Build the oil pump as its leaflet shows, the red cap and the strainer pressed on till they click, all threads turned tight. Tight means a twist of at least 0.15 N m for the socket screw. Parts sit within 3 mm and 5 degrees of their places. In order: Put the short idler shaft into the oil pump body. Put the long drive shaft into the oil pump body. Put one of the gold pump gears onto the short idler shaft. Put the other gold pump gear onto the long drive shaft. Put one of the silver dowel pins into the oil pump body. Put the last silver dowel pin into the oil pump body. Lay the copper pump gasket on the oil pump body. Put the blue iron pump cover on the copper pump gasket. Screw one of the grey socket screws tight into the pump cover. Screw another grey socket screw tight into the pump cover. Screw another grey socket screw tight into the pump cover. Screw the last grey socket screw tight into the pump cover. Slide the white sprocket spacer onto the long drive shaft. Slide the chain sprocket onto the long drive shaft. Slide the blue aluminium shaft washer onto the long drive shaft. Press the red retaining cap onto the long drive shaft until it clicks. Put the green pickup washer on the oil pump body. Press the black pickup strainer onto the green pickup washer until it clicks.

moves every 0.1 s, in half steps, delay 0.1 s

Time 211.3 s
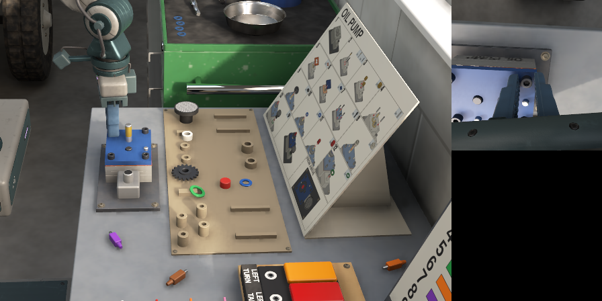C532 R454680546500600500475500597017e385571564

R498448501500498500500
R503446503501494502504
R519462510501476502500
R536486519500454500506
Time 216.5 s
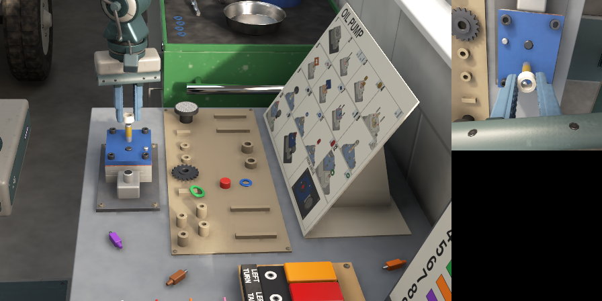C532 R463669540499600500404499472021e388571562

R500506500
R500512500
R500514500
R500512500
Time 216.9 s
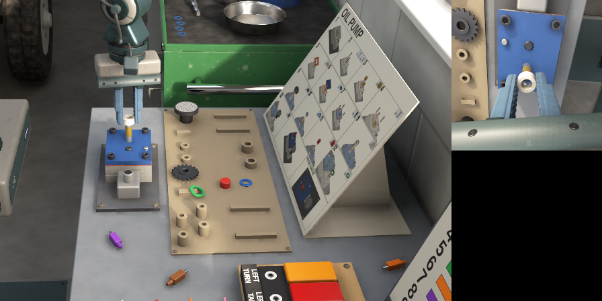C532 R463670540499600500404499472021e388571562

R500516500
R500524500499500498500
R500530500
R500532500
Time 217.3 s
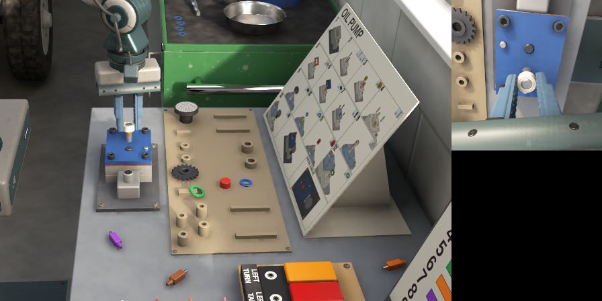C532 R463675540500600500404500472021e390571562

R500526500
R500516500
R500506500
R500502500
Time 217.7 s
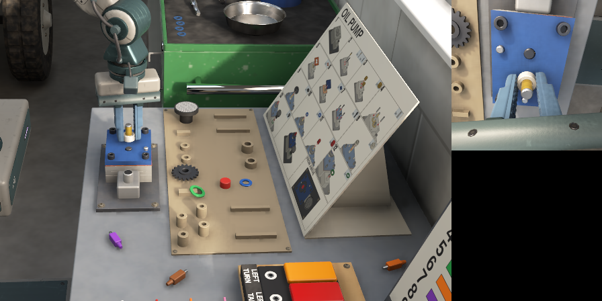C532 R463679540500600499404500472021e392572561

hold
hold
R500500500500500500510
R500500500500500500508
hold
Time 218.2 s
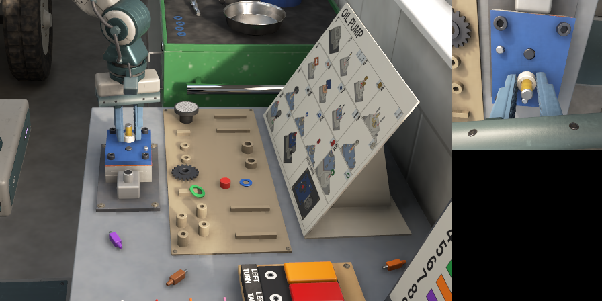C532 R463679540500600499404500472031e392572561

hold
hold
hold
R500486500
R500468500
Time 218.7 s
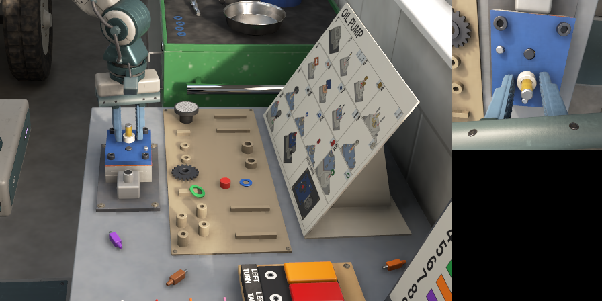C532 R463679540500600499404500472029e392572561

R500452500
R500448500500500500504
R508462497501494502500
R521484493501484502518
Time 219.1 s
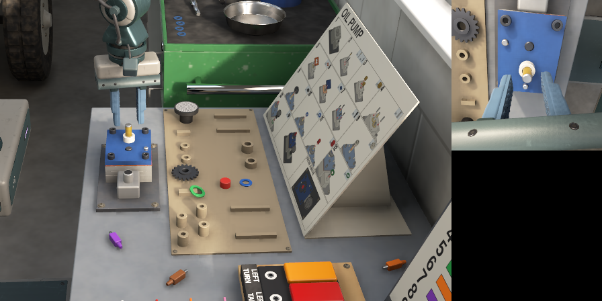C532 R463670540500600499404500472033e388571562

R550498485500464500500
R573506478500446500514
R593524474500432500500
R596544472500428500500e597536462
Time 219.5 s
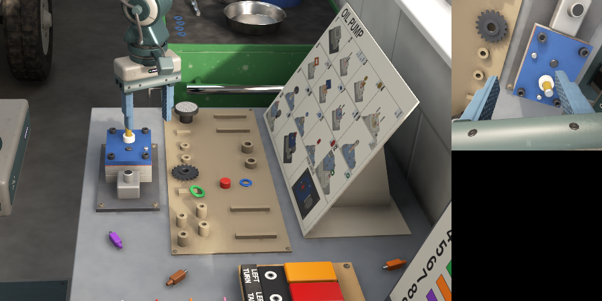C532 R475669536500600500417500444065e396573560

R578562475500442500500
R555568481500460500500
R529556492499478498500
R510536499499492498500
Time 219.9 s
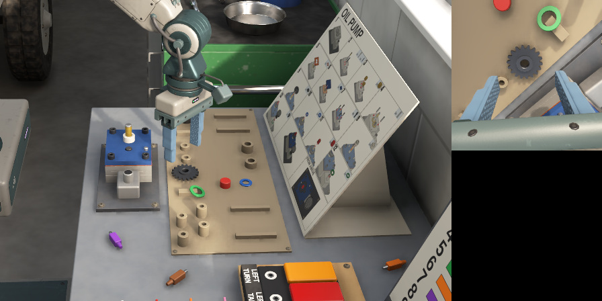C532 R490682532499600500444500417065e414581553

R500516500
R500506500
hold
hold
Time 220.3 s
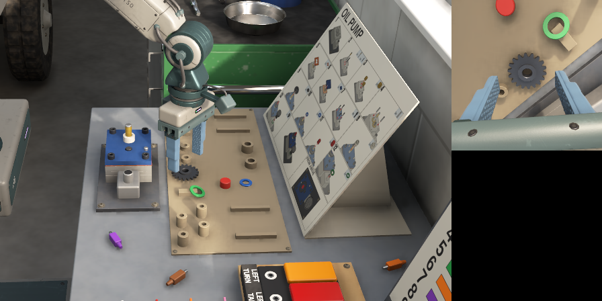C532 R490686532500600500445500416065e417582552

R498510501
R498522501500500500494
R500528500
R499526498
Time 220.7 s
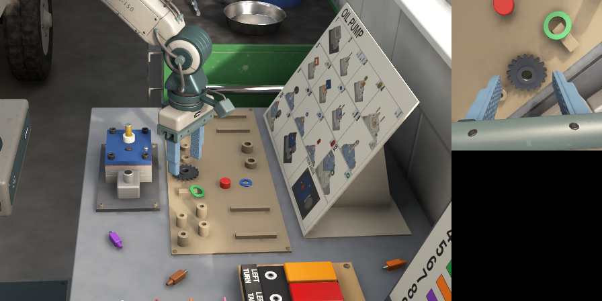C532 R490689532500600500445500416059e418583552

R500522500
R500514500
hold
R500502500
